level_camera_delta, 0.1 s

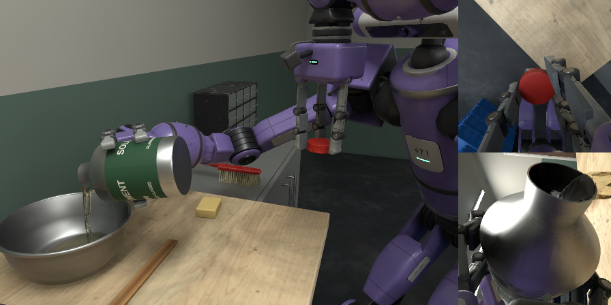R -166 218 549, 28 -6 -96, 14 99 -2, 101. L 168 173 597, 0 100 0, -61 0 80, 40. Camera 411, 0 31 95, 100 1 0

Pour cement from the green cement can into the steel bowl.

R501499500500500500490 L500500500500500500491
